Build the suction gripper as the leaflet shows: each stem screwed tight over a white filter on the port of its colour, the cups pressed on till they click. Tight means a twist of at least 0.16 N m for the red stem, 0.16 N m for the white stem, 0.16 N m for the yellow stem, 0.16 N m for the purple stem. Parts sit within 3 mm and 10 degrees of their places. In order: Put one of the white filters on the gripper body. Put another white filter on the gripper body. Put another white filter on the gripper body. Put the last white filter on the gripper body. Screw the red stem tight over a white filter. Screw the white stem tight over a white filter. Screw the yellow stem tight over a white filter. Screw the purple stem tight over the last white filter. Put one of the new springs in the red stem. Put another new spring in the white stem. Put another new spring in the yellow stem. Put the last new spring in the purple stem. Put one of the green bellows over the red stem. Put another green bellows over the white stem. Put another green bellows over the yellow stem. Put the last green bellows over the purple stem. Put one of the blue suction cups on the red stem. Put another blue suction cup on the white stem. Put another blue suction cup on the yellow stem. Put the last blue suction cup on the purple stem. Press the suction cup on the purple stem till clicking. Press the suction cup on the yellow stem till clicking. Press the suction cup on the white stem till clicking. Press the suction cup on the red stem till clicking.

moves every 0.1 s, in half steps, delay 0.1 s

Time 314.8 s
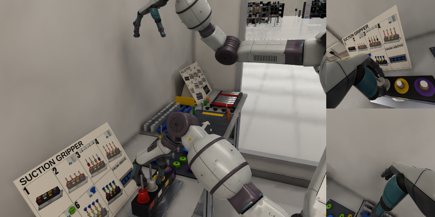C521 R486521558500600501409500541119t521486652i530630654m506630655e586546576 L488637435500600502598500522028t521466653i534419655m509417655e584634366

L500498500496478500500t501500500i500500499m500506500
L500500500t501497499i500503499m500501499
Lt502484497i499507498m499505498
Lt503476493i498512497m499508496
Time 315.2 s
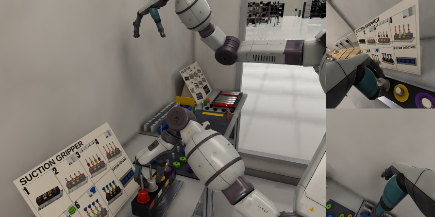C521 R486521558500600501409500541119t521486652i530630654m506630655e586546576 L488637435500600500593500537026t521467654i534421655m509421655e583635369

L500500500500512500500
L498500499500530500500i498513497m500508497
L499500497500558500500t503477493i498513496m500509496
L499502497503588499500t503474492i498515495m500510496
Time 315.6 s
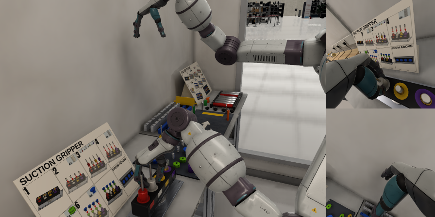C521 R486521558500600501409500541119t521486652i530630654m506630655e586546576 L488637436500600499596501527022t521464653i534422655m509422654e584634366

L499502497503606499500t504471490i497515494m499511495
L502502496503610499500t504470490i497516495m499512495
L499500497504606500500
L499500497505600498500
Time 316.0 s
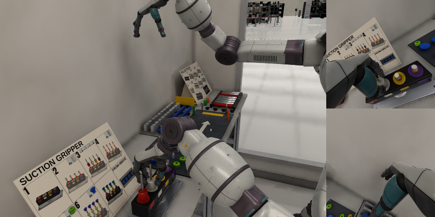C521 R486521557500600501409500541119t521486652i530630654m506630655e586546576 L488637435499600498587500450021t520464653i535422655m509422654e585619344

L499500497505596498500e470450474
L499500497504596497500e455452491
L499502497503598499500t504475492i497514495m500510496
L499500497503590499500t502489497i499506498m500505498
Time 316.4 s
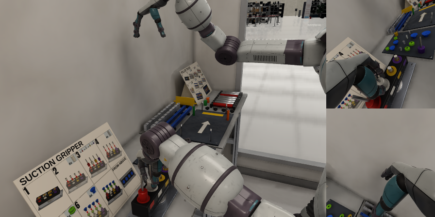C521 R486521558500600501409500541119t521486652i530630654m506630655e586547576 L488637435499600499534500406021t520463653i535422655m509422654e576609341

L499500497501574498500t500501500i500499500m500501500
L500500500501528498500m499500500
L500500500499478497500t500501500m500500499
L503500499499438497500t500500499i500499500m500499500e544526484
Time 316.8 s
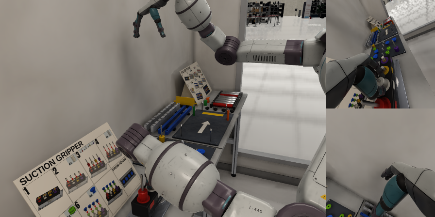C521 R486521558500600501409500541119t521486652i530630654m506630655e586546576 L487637435499600501496500400025t520466653i535420655m509421654e571607345

L503498499500414500500t500502500i500498500m500498500e564560500
L503500499499404502500t500504500i500496500m500496500e567564504
L500502500499400502500
L497500501499400502500t500501500i500498500m500498499e540548518
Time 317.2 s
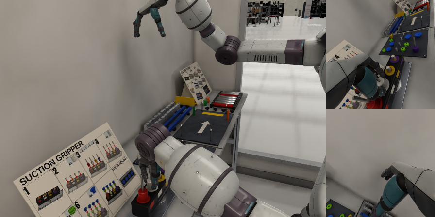C521 R486521557500600501409500540119t521486652i530630654m506630655e586547576 L488638435501600500556499417031t520468653i535417655m509417654e584618344

L499498502499396502500i499499500m500500499
L501498503497392501500t501499500m500501500e515564570
L500498504496390503500i499500499
L500498504496394503500t501498500i499505499m500500501
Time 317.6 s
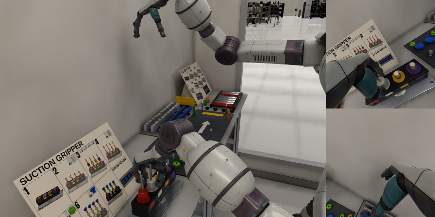C521 R486521557500600501409500540119t521486652i530630654m506630655e586546576 L488638435501600501595499469032t520468653i534416655m509416653e588627352

L501498503495414502500t501496501i500507500m500503501
L498496504495438502500t501496500i500505500m500504500
L499498502496466500500t500496500i500499500m500505500
L500500500497490501500t501500500m500505500
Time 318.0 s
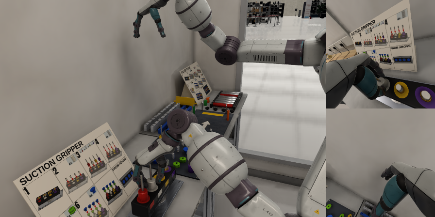C521 R486521558500600501409500541119t521486652i530630654m506630655e586546576 L488637436500600501594500533026t521466654i534420655m509419654e585637372

L501500498497516501500t501494499i499505499m500502499
L501500498498540499500t502483495i499511497m500506497
L498500499500574500500t502476493i498514497m500509496
L498500499503600499500t502475492i498514496m500510496
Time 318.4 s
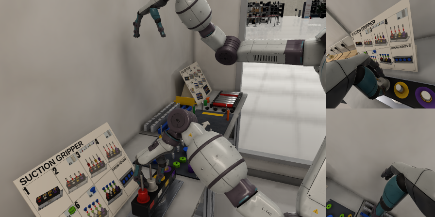C521 R486521558500600501409500540119t521486652i530630654m506630655e586546576 L488637435500600499599500516023t522464653i534421655m509421654e586633363

L499500497504612500500t502473491i498514496m500511496
L499500497504612500500t502472490i498515495m499511495
L501500498504606500500
L501500498505602498500e470444461
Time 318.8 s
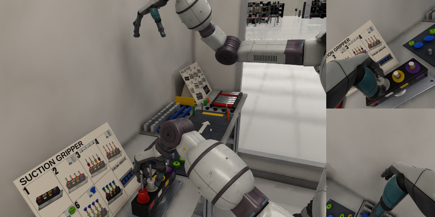C521 R486521557500600501409500541119t521486652i530630654m506630655e586546576 L488637435499600498581499441021t522463653i535422655m508422654e585619345

L500500500505600498500
L498500499504598497500e445452500
L498498499503592499500t501486496i498508498m500506498
L500498500503580499500t501500500i500500501m500501500
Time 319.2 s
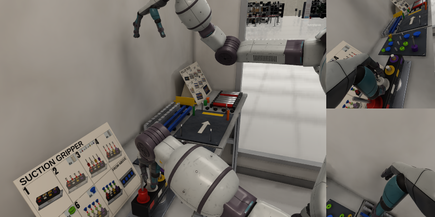C521 R486521557500600501409500541119t521486652i530630654m506630655e586546576 L488638435499600500522500402021t521463653i535421655m508421654e575610344

L500498500501544498500t500501500i500499500m500499500
L500498500499492497500
L502500501499448497500t499500499i500499499m500499499e534516481
L503500499500420500500m500499500e556530476
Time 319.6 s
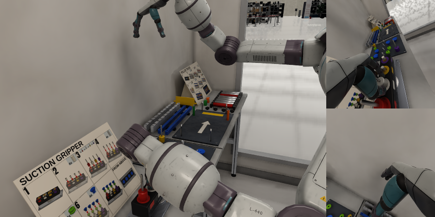C521 R486521558500600501409500541119t521486652i530630654m506630655e586546576 L487638435500600500500500400025t521465653i535420655m508420654e572609346

L503500499500406500500t501502500i500497500m500497500
L500498500499400502500m500497500e554534489
L499500502499400502500
L501502503499398502500t500501500m500500499e532556534
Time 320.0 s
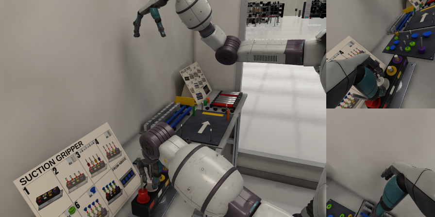C521 R486521557500600501409500541119t521486652i530630654m506630655e586546576 L488637435501600500566499425030t521467653i535417655m508417654e585617343

L499500502498394504500i499499499m501501500
L499498502496390503500i499499500m501500501
L499496502496388503500t500500501i499502500m501498501
L500498504496406503500t500497501i500504500m501502501
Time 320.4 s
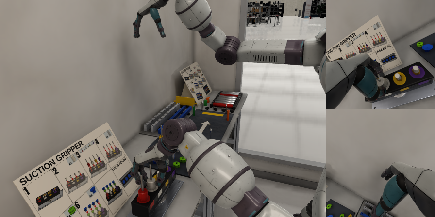C521 R486521557500600501409500541119t521486652i530630654m506630655e586546576 L488638435501600501598499482030t521467653i534416654m508417654e587627353

L500498504495432502500i500506500m500504501
L499498502496460500500t500495500i500505500m500505500
L500498500497482501500t500500499i500505500m500506500
L500500500497508501500i499500500m500506500
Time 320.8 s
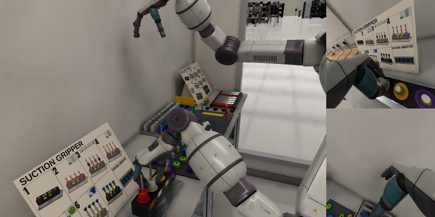C521 R486521558500600501409500541119t521486652i530630654m506630655e586546576 L488637436500600501594500535025t521466654i534421655m509420655e584635369

L500500500498532499500t501495499i499503499m500502499
L501502498500564500500t502483496i499508497m500505497
L501502498500594500500t502472492i498514496m499509495
L502500496503608499500t503468490i498515495m499512494
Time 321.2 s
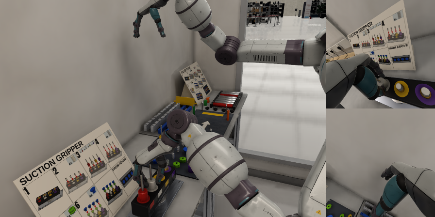C521 R486521558500600501409500540119t521486652i530630654m506630655e586546576 L488637435500600499600500503023t521465653i534422655m509422654e586629357

L499500497505610498500t503470490
L499500497505606498500i497516495
L499500497504600500500m500513495
L499500497504598500500
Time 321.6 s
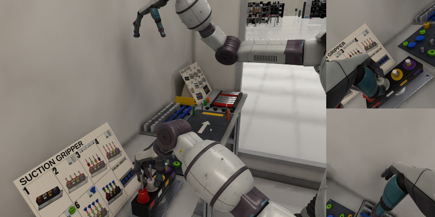C521 R486521557500600501409500541119t521486652i530630654m506630655e586546576 L488638435500600498573499432021t521463653i534421655m509422654e583615341

L499500497505598498500
L498500499504596497500t502480494i498512496m499509496
L500500500503586499500t501494499i500504499m500503499
L500500500501564498500t500501500i500499500m500500499
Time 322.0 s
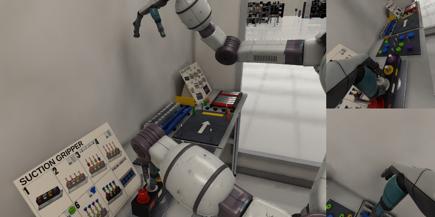C521 R486521558500600501409500541119t521486652i530630654m506630655e586546576 L488638435499600500521500402021t521463653i534421655m509421654e576609342

L500500500501514498500m500499500
L500500500499464497500t500501500
L503500499498428499500i500499500m500499500e552538485
L503498499500410500500t500503500i500497500m500497500e566564501
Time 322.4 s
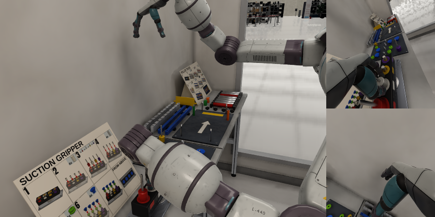C521 R486521558500600501409500540119t521486652i530630654m506630655e586546576 L487638435500600500507500400025t521465653i534419655m509420654e573608344

L503500499500402500500i500496499m500497499e564562505
L500498500499400502500m500498499
L499498502498398504500i500499500e539552526
L499500502498396504500t501500500
